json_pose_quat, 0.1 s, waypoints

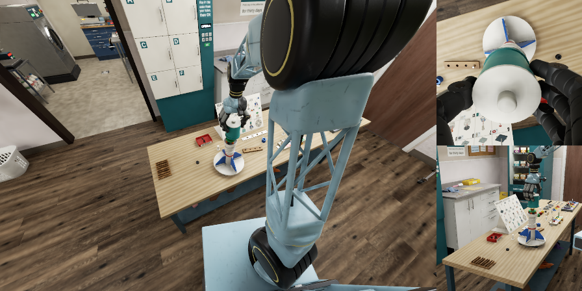R 624 23 365, 0 1 -100, 0 100 1, 73, tips 0 -52 176, 30 35 178, 0 44 178, -30 33 178. Base. Camera 18 192 876, 67 -10 -73, -14 -99 0
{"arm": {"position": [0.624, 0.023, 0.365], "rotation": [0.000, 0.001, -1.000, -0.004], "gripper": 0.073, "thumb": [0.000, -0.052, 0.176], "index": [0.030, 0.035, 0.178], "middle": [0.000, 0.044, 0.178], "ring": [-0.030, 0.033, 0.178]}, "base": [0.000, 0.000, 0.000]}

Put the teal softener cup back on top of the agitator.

{"arm": {"position": [0.623, 0.033, 0.323], "rotation": [0.013, 0.000, -1.000, 0.017], "gripper": 0.059, "thumb": [0.000, -0.007, 0.164], "index": [0.030, 0.009, 0.171], "middle": [0.000, 0.020, 0.173], "ring": [-0.030, 0.008, 0.170]}, "base": [0.000, 0.000, 0.001]}
